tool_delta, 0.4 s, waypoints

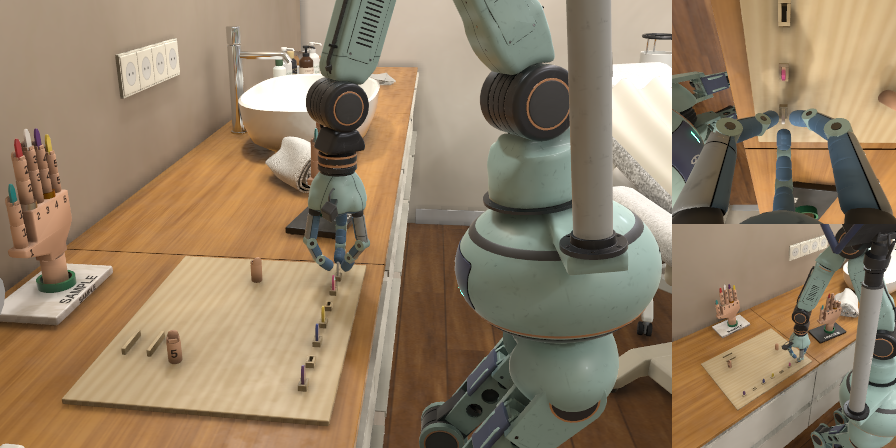R -1 442 984, 0 100 0, -79 0 61, 16, tips 0 -16 147, 14 8 146, -14 8 146. Base. Camera 482, 0 36 93, 100 1 0

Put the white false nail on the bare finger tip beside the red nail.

R500500502500500501492t500505500i496498500m504498500 B500500500
